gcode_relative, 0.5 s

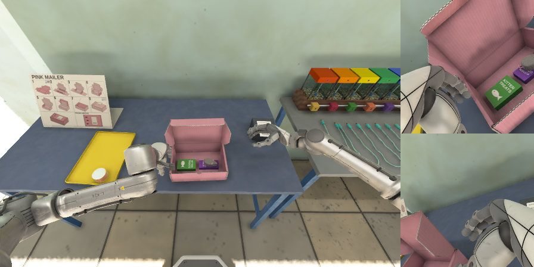R 609 -229 166, -10 90 -42, 100 9 -4, 48, tips 13 19 134, 25 83 135, 7 83 135, -11 84 131. L 505 143 127, 0 0 -100, -100 8 0, 70, tips 12 -8 134, 25 -94 136, 6 -94 135, -11 -95 131. Base. Head 0 48. Camera 134 -1 729, 67 0 -74, 0 -100 0

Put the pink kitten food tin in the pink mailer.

T1 G91 G1 X0.0 Y0.3 Z0.1 A0.0 B0.0 C0.0 S47.9
T2 G91 G1 X-0.6 Y114.7 Z-4.1 A0.3 B0.1 C2.5 S70.4
